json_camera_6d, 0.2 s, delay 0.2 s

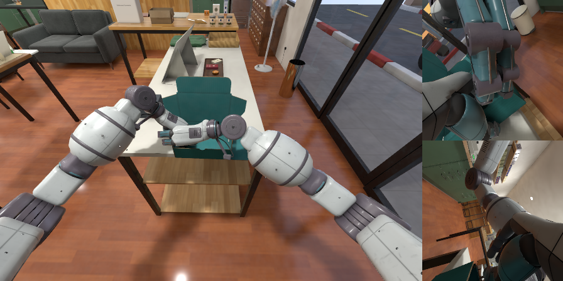R -155 -6 636, -65 4 76, -75 5 -66, 17, tips 22 39 153, 30 76 155, 6 77 154. L -147 2 746, -9 53 84, -99 -11 -4, 5, tips 22 -47 152, 30 -72 153, 6 -73 153. Base. Head 0 47. Camera 1373, 0 -68 -73
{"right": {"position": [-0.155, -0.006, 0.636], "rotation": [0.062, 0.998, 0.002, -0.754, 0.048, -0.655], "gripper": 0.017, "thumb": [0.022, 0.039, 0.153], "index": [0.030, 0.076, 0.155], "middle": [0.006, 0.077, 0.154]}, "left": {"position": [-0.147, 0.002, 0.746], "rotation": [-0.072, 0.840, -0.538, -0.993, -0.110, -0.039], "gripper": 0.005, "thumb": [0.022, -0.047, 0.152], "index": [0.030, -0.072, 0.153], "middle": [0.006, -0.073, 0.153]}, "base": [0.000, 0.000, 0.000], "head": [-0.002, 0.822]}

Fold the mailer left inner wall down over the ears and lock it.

{"right": {"position": [-0.157, 0.002, 0.646], "rotation": [0.046, 0.999, 0.014, -0.708, 0.042, -0.705], "gripper": 0.017, "thumb": [0.022, 0.039, 0.153], "index": [0.030, 0.077, 0.155], "middle": [0.006, 0.076, 0.154]}, "left": {"position": [-0.148, 0.004, 0.749], "rotation": [-0.074, 0.839, -0.539, -0.993, -0.114, -0.041], "gripper": 0.000, "thumb": [0.022, -0.059, 0.148], "index": [0.030, -0.066, 0.151], "middle": [0.006, -0.070, 0.152]}, "base": [0.000, 0.000, 0.000], "head": [-0.004, 0.821]}
